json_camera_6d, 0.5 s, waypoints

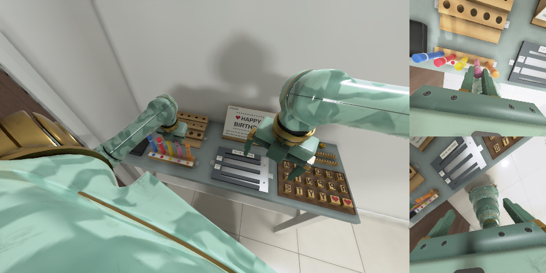R 165 68 402, 0 62 79, 81 46 -36, 110. L -118 16 655, 4 48 88, 97 20 -16, 18. Base. Camera 1488, 0 -62 -79
{"right": {"position": [0.165, 0.068, 0.402], "rotation": [0.587, -0.637, 0.499, 0.809, 0.462, -0.363], "gripper": 0.110}, "left": {"position": [-0.118, 0.016, 0.655], "rotation": [0.254, -0.856, 0.451, 0.966, 0.203, -0.159], "gripper": 0.018}, "base": [0.000, 0.000, 0.000]}

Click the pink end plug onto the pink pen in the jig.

{"right": {"position": [0.165, 0.068, 0.402], "rotation": [0.587, -0.637, 0.499, 0.809, 0.462, -0.363], "gripper": 0.110}, "left": {"position": [-0.117, 0.036, 0.679], "rotation": [0.253, -0.857, 0.448, 0.966, 0.202, -0.159], "gripper": 0.000}, "base": [0.000, 0.000, 0.000]}
